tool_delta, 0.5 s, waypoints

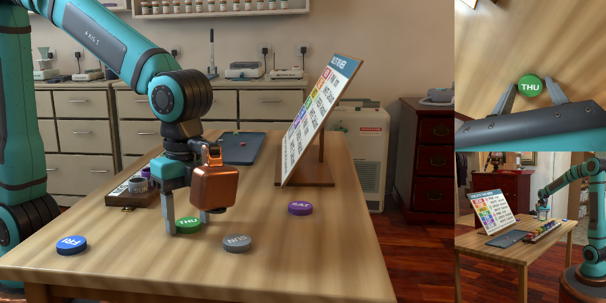R -79 316 697, 0 100 0, 81 0 59, 60. Camera 1091, -1 26 96, 100 3 0

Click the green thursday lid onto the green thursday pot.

R499501501500500500462
